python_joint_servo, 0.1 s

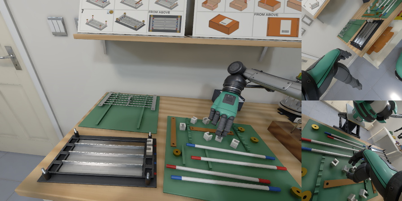R joints 114 47 -99 60 128 -111 -122, 544 -318 876, 0 1 -100, -77 64 1, 28, tips 15 26 124, 24 68 125, 7 68 125, -10 40 66, -22 39 59. L joints 111 125 -59 131 124 -83 -18, 304 386 1011, 0 1 -100, -86 50 1, 96, tips 15 12 123, 21 -106 124, 4 -106 125, -13 -107 122, -28 -104 102. Torso joints 137. Base. Head -6 14. Camera 217 -10 1196, 86 -10 -49, -10 -99 3
right.servo_j([1.989, 0.824, -1.733, 1.039, 2.230, -1.946, -2.134])
right.gripper.move(0.028)
right.move_thumb(0.015, 0.026, 0.124)
right.move_index(0.024, 0.068, 0.125)
right.move_middle(0.007, 0.068, 0.125)
right.move_ring(-0.010, 0.040, 0.066)
right.move_little(-0.022, 0.039, 0.059)
left.servo_j([1.940, 2.188, -1.033, 2.282, 2.166, -1.454, -0.313])
left.gripper.move(0.096)
left.move_thumb(0.015, 0.012, 0.123)
left.move_index(0.021, -0.106, 0.124)
left.move_middle(0.004, -0.106, 0.125)
left.move_ring(-0.013, -0.107, 0.122)
left.move_little(-0.028, -0.104, 0.102)
torso.move(0.137)
base.move(0.000, 0.000, 0.000)
head.move(-0.105, 0.243)

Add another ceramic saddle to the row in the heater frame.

right.servo_j([1.979, 0.828, -1.736, 1.049, 2.228, -1.937, -2.122])
right.gripper.move(0.027)
right.move_index(0.024, 0.067, 0.125)
right.move_middle(0.006, 0.068, 0.125)
